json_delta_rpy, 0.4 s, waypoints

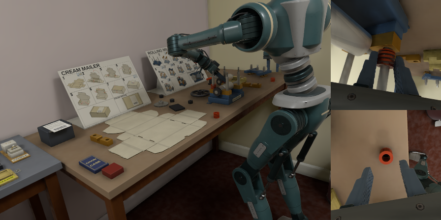R 365 -416 77, -1 0 -100, -96 -29 1, 43. L 409 -8 100, -32 -62 -72, 89 -46 0, 26. Base. Camera -609 1066 471, 79 -51 -34, -57 -81 -10

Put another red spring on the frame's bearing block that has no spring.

{"left": {"position": {"x": 0.1, "y": 0.0, "z": -6.9}, "grip": 0.01}, "base": {"forward": -0.1, "left": 0.0, "turn_left": 0.0}}
